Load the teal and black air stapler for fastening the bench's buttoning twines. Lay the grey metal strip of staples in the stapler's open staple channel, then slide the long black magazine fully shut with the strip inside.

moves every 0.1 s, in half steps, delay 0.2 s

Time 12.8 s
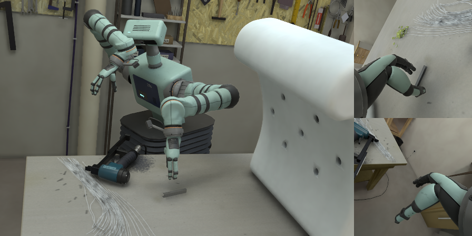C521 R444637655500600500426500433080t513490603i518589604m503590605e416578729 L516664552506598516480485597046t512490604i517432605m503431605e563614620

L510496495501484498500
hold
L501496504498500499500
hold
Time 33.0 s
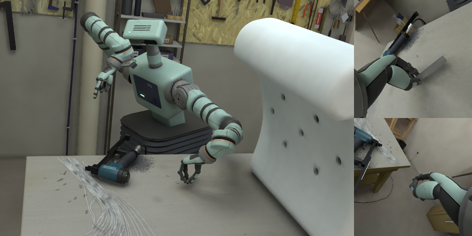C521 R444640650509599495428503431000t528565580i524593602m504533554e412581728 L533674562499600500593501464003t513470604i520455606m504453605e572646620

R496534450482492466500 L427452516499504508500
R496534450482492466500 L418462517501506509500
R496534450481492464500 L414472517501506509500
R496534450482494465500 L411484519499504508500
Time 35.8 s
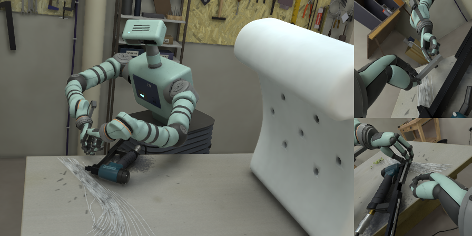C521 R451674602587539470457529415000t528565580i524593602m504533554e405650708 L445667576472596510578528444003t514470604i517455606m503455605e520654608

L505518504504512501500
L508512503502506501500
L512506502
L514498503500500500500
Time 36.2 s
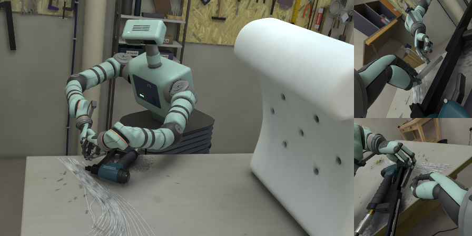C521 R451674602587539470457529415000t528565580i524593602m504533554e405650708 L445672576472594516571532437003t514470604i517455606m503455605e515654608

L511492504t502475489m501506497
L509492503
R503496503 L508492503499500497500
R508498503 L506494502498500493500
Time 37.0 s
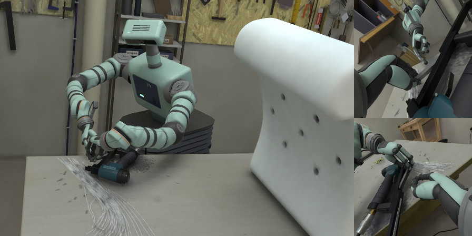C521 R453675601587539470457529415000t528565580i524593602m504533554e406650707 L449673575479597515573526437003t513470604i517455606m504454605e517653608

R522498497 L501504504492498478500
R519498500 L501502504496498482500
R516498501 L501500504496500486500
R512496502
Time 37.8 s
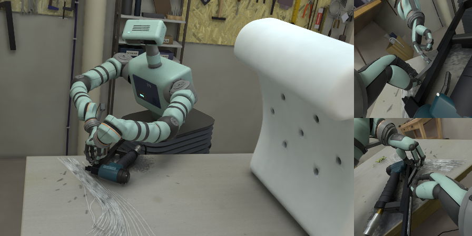C521 R460675599587539470457529415000t528565580i524593602m504533554e411649704 L450675575500600509576506436003t513470604i517455606m504454605e511648608

L503494505
Ri501500500
Ri500499500
hold
R502494507
R503492509
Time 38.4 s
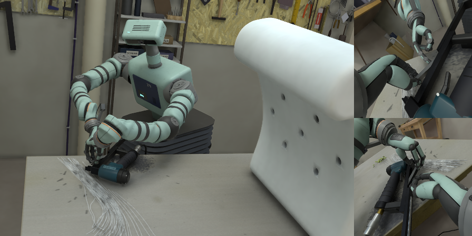C521 R460675599587539469457529415000t528565580i524593602m504533554e411649704 L450675575500600509576506436003t513470604i517455606m504454605e511648608

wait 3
R503496505 Lt501486495i500511496m500504498
R503498505 Lt500499500i500501500m500501500
L500496506t500501500i500499500m500499500
R503496505 L498494506t500501500i499499500m500498500
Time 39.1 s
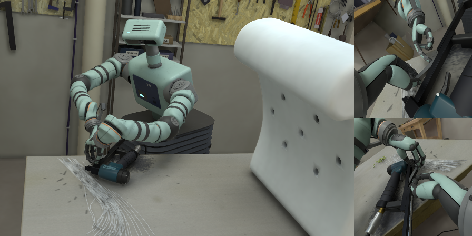C521 R461675599587539470457529415000t528565580i524592602m504533554e410649704 L450675575500600509576506436003t513470604i517455606m504454605e511648608

L499486504t500501499i499498499m500498499
Ri500499501 L503474505t500502500i500498500m500497500
R503496503 L509464510500496500500t500504499i500493499m500495500
R504496501 L519462513498492499500t500503500i501495499
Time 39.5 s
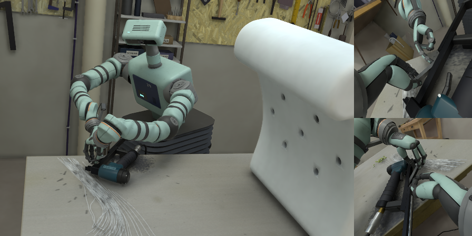C521 R461675599587539469457529415000t528565580i524593601m504533554e410649704 L449674575500600509576506436008t513473604i517452606m504452605e511647608

R506496500 L537464517496488501500t500501500
R507496498 L553468524496482501500t500499500i501499500
R507496498i500501500 L564478528496478499500
R507496498500502500500 L568488531496476499500t500499500
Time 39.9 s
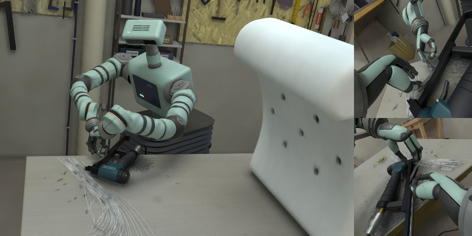C521 R461675599587539470457529415000t528565580i524592602m504533554e411649704 L452668576500600508579505439016t513476604i517447605m504448605e519647607

R504496499 L569494532494476498500e593514512
R504496501i500501499 L568496531494476498500
L559496526496480499500
L545496522498484499500
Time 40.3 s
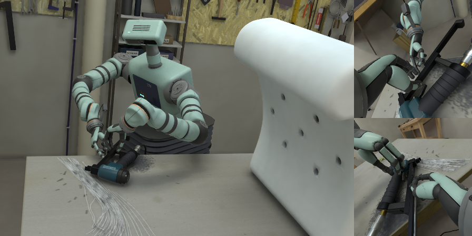C521 R463675597587539469456529415000t528565580i524593602m504533554e413649703 L468664583499600503589502455015t513475604i518447605m504447605e542649608

Ri500499500 L527498513
Ri500498501
hold
Ri501498501
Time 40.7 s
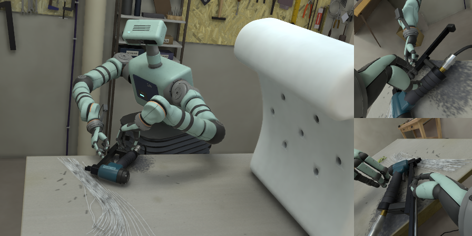C521 R463675597587539469456529415000t528565580i524594601m504533554e413649702 L478664587499600500594501466015t513475604i518447605m504447605e556648611

hold
hold
Ri500498500
L502496501
hold
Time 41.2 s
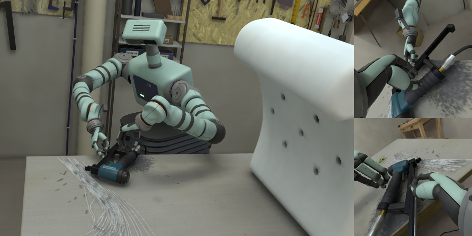C521 R463675597587539469456529415000t528565580i524593602m504533554e413649702 L478664587500600500594501466015t513475604i518447605m504447605e556648611

Ri500498501
Ri500498501
L501496504
Ri500499500
Lt500502500i500498500m500497500
R497496509 Lt500508500i500492500m500491500
R490496518i500501500 Lt500513500i500487500m500486500
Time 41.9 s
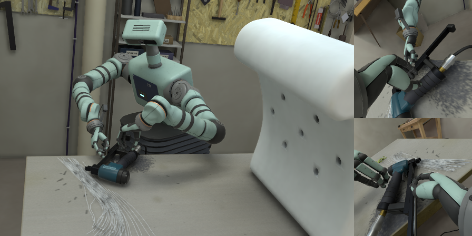C521 R463675597587539469456529415000t528565580i524590602m504533554e413649702 L478664587500600500594501466015t513475604i518447605m504447605e556648611

R483494530499498502500 Lt500517500i500483500m500484500
R485494545501498504500i500502500 Lm500488500
R495496566500498513500i500501500
R507496580499496521500
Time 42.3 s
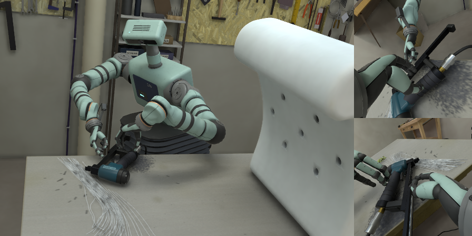C521 R461675600587539469456529415000t528565580i524591602m504533554e409648705 L478664587500600500594501466040t513486604i518434605m504434605e556648611

R517496588501496528500e458468532
R526498591502496532500
R528498592503496535500
R528500592503496535500
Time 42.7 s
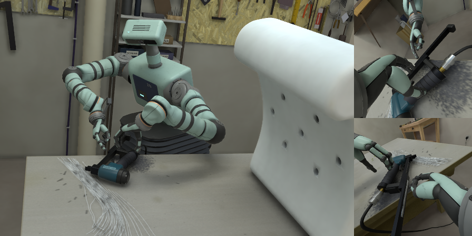C521 R461675616580552470454522414000t528565580i524592602m504533554e398642713 L478664587500600500594501466054t513494604i518427605m504427605e556648611

R528500592503496535500 L501496503
R529500590505498535500
R530500586505500535500 L501508503498496499500
R532500580504500533500 L501522503498494499500
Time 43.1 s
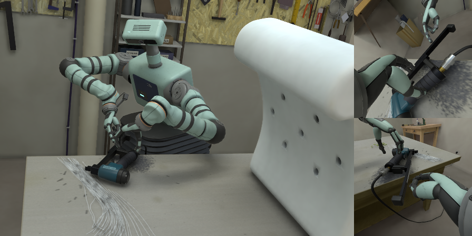C521 R466676636565571473451511413000t528565580i524592602m504533554e394632716 L478664587500600501594501466054t513494604i518427605m504427605e556648611

R536500563504500527500 L501532504500494500500
R537500540502502518500 L501536504500494500500
R536498518 L501532503
R532498506501500503500 L499524502498498499500
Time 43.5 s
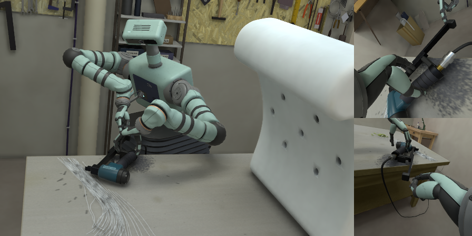C521 R472677651548584474449502414000t528565580i524592602m504533554e399620713 L478668587500600500595500468054t513494604i518427605m504427605e557651612

R520498503 L499512504
L501500504500500500500
R501496503
hold
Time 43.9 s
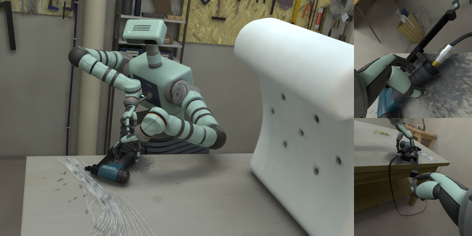C521 R479678654543587474448500414000t528565580i524592602m504533554e406618708 L478675587500600500596500471054t513494604i518427605m504427605e558655613

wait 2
R500498500
hold
R499498502
hold
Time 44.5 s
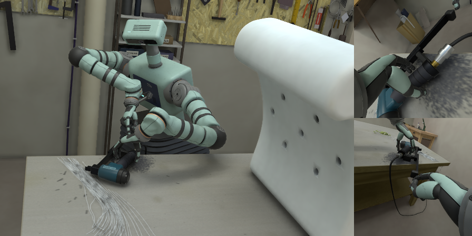C521 R479678654543587474448500414000t528565580i524592602m504533554e406618708 L478675587500600500596500471054t513494604i518427605m504427605e558655613

hold
Lt500497500i500502500m500502500
Lt500494500i500506500m500505500
Lt500494500
Lt500494500i500505500m500505500
Li500505500m500505500
Lt500496500i500505500m500505500
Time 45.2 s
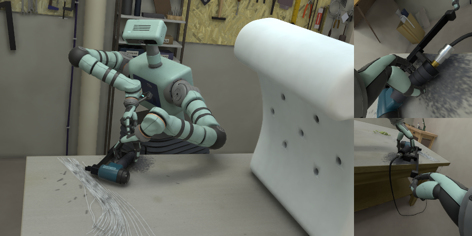C521 R479678654543587474448500414000t528565580i524592602m504533554e406618708 L478675587500600500596500471047t513490604i518431605m504430605e558655613

Lt500496500i500505500m500505500
Lt500496500i500505500m500505500
Lt500502500i500502500m500505500
Lt500493499i500504499m500502499
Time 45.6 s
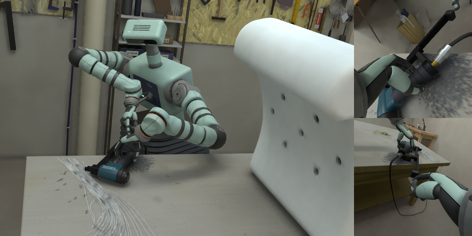C521 R479678654543587474448500414000t528565580i524592602m504533554e406618708 L478675587500600500596500471037t513486604i518437605m504436605e558655613

Lt501482496i499510497m500504498
Lt502472492i499516495m500507497
Lm500508498
R500496500 Lt503474492i500517495m500510497
R499496496
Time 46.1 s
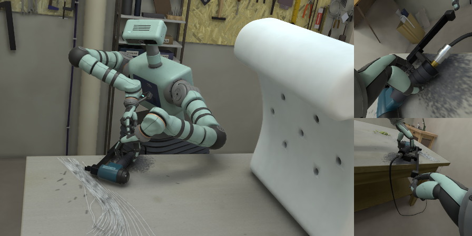C521 R479678654543587474448500414000t528565580i524592602m504533554e406618708 L478675587500600500596500471032t513483604i517440605m504438605e558655613

R499496491
R499496489
R499496485
R494496479
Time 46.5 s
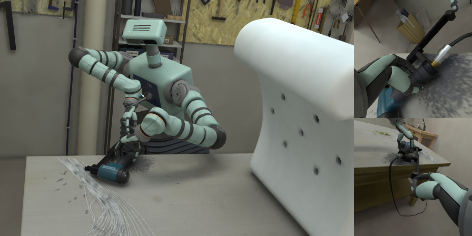C521 R479677652543587474448500414000t528565580i524592602m504533554e406618708 L478675587500600500596500471031t513483604i518440605m504438605e558655613

R491496470
R489496458
R487496451
R486498449i500502499
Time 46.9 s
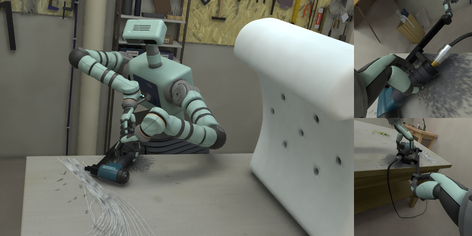C521 R477677646543587474449500414000t528565580i524591602m504533554e406619708 L478675587500600500596500471031t513483604i518440605m504438605e558655613

R486498447
R486496449
R487496456
R489496463i501503499
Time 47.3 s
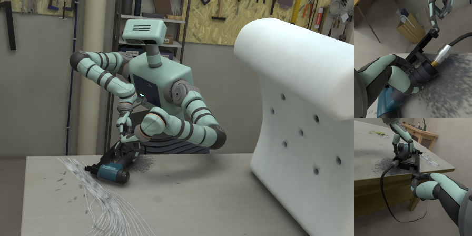C521 R474678633543587475449500414000t528565580i524591602m504533554e407621706 L478675587500600500596500471031t513483604i518440605m504438605e558655613

R492496474
R495496484
R496496488
R497496491499500502500
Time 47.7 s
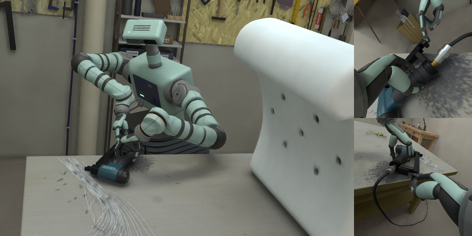C521 R472677626543587475449500414000t528565580i524592602m504533554e409623704 L478675587500600500596500471031t513483604i518440605m504438605e558655613

R499496496
Ri500501500
hold
hold
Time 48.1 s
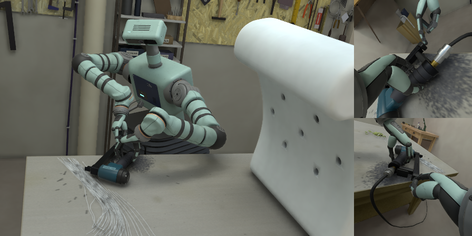C521 R471677623542587475449500414000t528565580i524592602m504533554e410624704 L478675587500600500596500471031t513483604i518440605m504438605e558655613

Ri501502499
R500498506i501503499
R501496515
R497492527i501502499
R491484539i500499500
R479476550i499498500 L499496502500496500500
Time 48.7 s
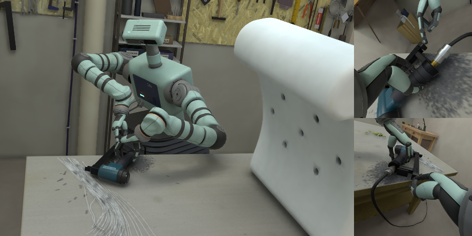C521 R471677625542587474448500414000t528565580i525594602m504533554e410623704 L478675587500600500596500471031t513483604i518440605m504439605e558655613

R468466559 L496496501500486500500
R459462564 L494496500500476500500
R457460566 L491496497500468500500
R457460564 L489496494498464499500
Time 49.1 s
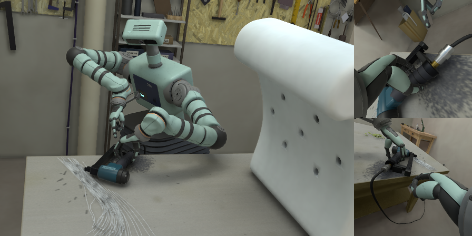C521 R466672636542587474448499414000t528565580i524592602m504533554e402619710 L477675587500600500598500478031t512483604i519440605m504438605e559654614

R457460564 L489496494498464499500t507474492e502504501
R461462561 L489496494499464502500
R466468552 L489496496499462502500
R477476537 L491496497500462500500t510474492i498516496
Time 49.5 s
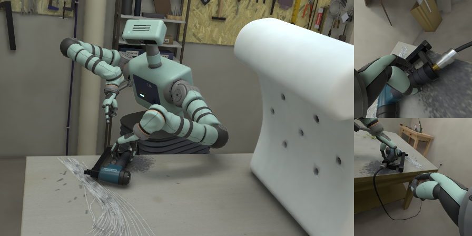C521 R457664649542587474448499414000t528565580i524592602m504533554e392612724 L475675585501600500600499501031t509483604i519441605m504437605e560654614

R491488520 L491496495500462500500
L491498495500462500500
L491498495500462500500t512473492m499512497
L491496497498462499500
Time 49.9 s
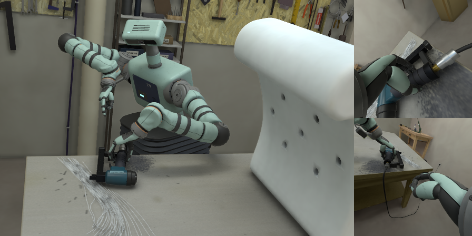C521 R452660657542587474448500414000t528565580i524592602m504533554e387609733 L472675584500600500595499532031t508483604i519441605m504437605e561651614

L489496496497462501500
R499496502 L491498497499466502500
L492498497500470500500
L496496501500478500500
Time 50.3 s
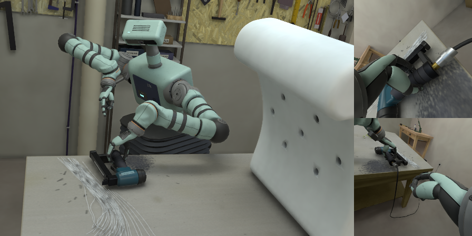C521 R452660656542587474449500414000t528565580i524592602m504533554e387609733 L470675582500600500582500557032t511483604i518440605m504438605e560647613

hold
hold
hold
hold
